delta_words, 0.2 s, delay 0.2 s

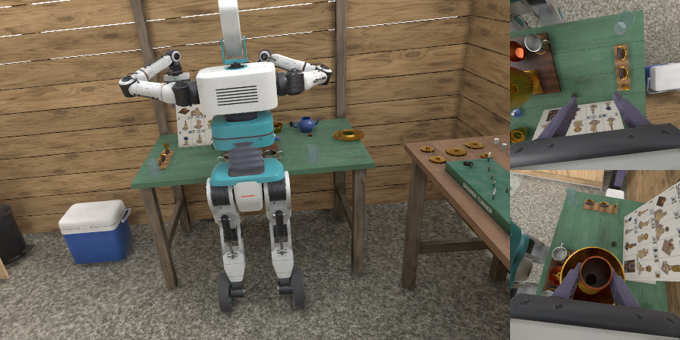R -116 578 1988, -51 86 0, 0 0 100, 57. L -455 575 2028, 0 100 0, -100 0 0, 84. Base. Camera 1619, -4 45 89, 100 10 0

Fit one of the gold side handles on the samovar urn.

R down 1 tipaway 0 open 19 L right 0 B500500500
